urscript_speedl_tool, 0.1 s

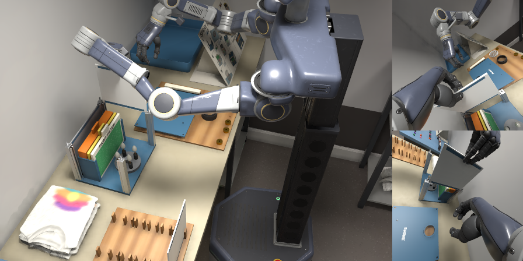R -178 972 1333, 0 100 0, -76 0 -65, 27, tips 15 25 125, 24 67 125, 6 68 125, -10 40 66, -22 39 60. L -266 891 1152, 3 100 8, -32 8 -94, 0, tips 15 -39 124, 24 -53 125, 7 -53 125, -10 -43 56, -22 -42 51. Base. Camera 2055, 0 72 69, 100 0 0

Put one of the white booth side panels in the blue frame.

speedl(in_tool([0.000, 0.000, 0.000, 0.00, 0.00, 0.00]), a=5) # right
rq_move(183) # right
set_thumb([0.000, 0.000, 0.000]) # right
set_index([0.000, 0.000, 0.000]) # right
set_middle([0.000, 0.000, 0.000]) # right
set_ring([0.000, 0.000, 0.000]) # right
set_little([0.000, 0.000, 0.000]) # right
speedl(in_tool([0.002, -0.001, 0.021, 0.00, 0.00, 0.00]), a=5) # left
rq_move(255) # left
set_thumb([0.000, 0.000, 0.000]) # left
set_index([0.000, 0.000, 0.000]) # left
set_middle([0.000, 0.000, 0.000]) # left
set_ring([0.000, 0.000, 0.000]) # left
set_little([0.000, 0.000, 0.000]) # left
set_base([0.000, 0.000, 0.00])
